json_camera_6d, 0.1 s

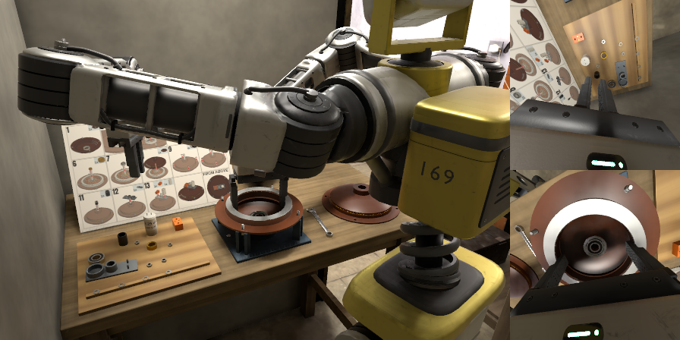R 10 83 914, 1 90 43, -97 11 -23, 107. L -258 -1 825, 1 90 43, -14 42 -90, 14. Base. Camera 542, -1 -91 -42
{"right": {"position": [0.010, 0.083, 0.914], "rotation": [0.257, 0.411, -0.875, -0.966, 0.115, -0.230], "gripper": 0.107}, "left": {"position": [-0.258, -0.001, 0.825], "rotation": [0.990, 0.047, -0.133, -0.140, 0.423, -0.895], "gripper": 0.014}, "base": [0.000, 0.000, 0.000]}

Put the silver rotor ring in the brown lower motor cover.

{"right": {"position": [0.010, 0.085, 0.915], "rotation": [0.257, 0.413, -0.874, -0.966, 0.114, -0.231], "gripper": 0.110}, "left": {"position": [-0.257, -0.001, 0.825], "rotation": [0.990, 0.047, -0.133, -0.140, 0.423, -0.895], "gripper": 0.014}, "base": [0.000, 0.000, 0.000]}
